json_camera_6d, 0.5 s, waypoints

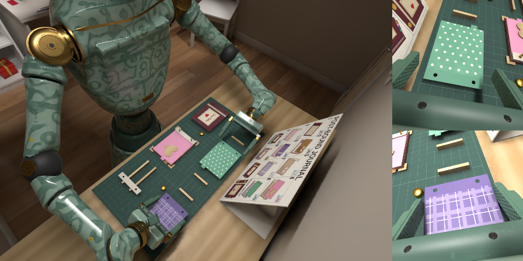R -89 261 712, 52 -16 84, 74 58 -35, 103. L 146 50 868, -60 80 3, -75 -57 34, 110. Base. Camera 780, 9 -59 -80
{"right": {"position": [-0.089, 0.261, 0.712], "rotation": [0.430, -0.802, -0.415, 0.741, 0.576, -0.345], "gripper": 0.103}, "left": {"position": [0.146, 0.050, 0.868], "rotation": [-0.286, -0.179, -0.941, -0.750, -0.569, 0.336], "gripper": 0.110}, "base": [0.000, 0.000, 0.000]}

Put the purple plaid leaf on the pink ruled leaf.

{"right": {"position": [-0.080, 0.097, 0.816], "rotation": [0.421, -0.804, -0.419, 0.746, 0.570, -0.344], "gripper": 0.096}, "left": {"position": [0.146, 0.050, 0.868], "rotation": [-0.286, -0.179, -0.941, -0.750, -0.569, 0.336], "gripper": 0.110}, "base": [0.000, 0.000, 0.000]}
